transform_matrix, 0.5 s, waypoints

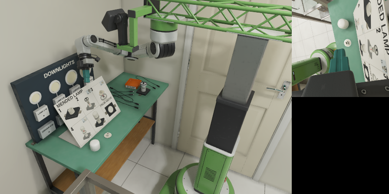R 696 231 356, -41 40 -82, 90 4 -43, 0. Base. Camera -165 960 961, 44 -71 -55, -84 -54 2
matrix: 0.135 0.904 -0.406 0.696 0.915 0.044 0.402 0.231 0.381 -0.425 -0.821 0.356; gripper: 0.000
base: 0.000 0.000 0.000

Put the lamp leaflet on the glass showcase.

matrix: 0.016 0.987 -0.157 0.772 0.907 0.052 0.417 0.197 0.420 -0.149 -0.895 0.293; gripper: 0.044
